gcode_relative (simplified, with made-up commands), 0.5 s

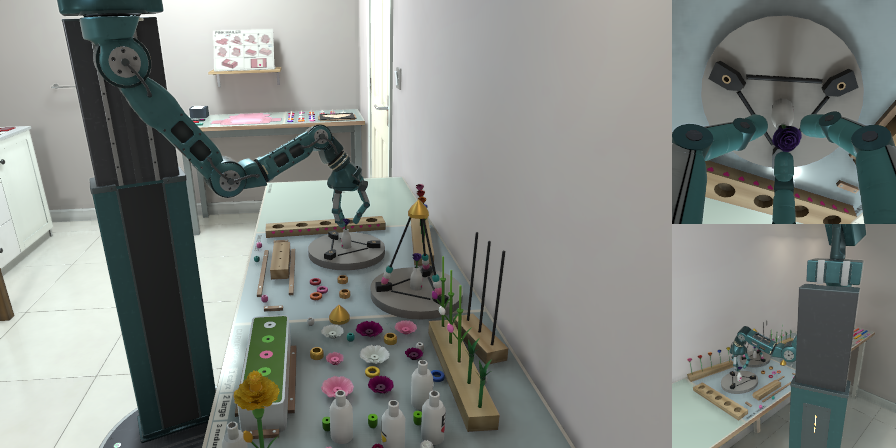R 93 511 108, 1 0 -100, -42 -91 0, 34, tips 0 -25 152, 22 13 152, -22 13 153. Base. Camera 1307 -66 620, -85 38 -36, 42 91 -3

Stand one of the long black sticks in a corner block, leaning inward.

G91 G1 X-3.1 Y4.4 Z0.7 A-0.1 B-0.1 C8.9 S33.5
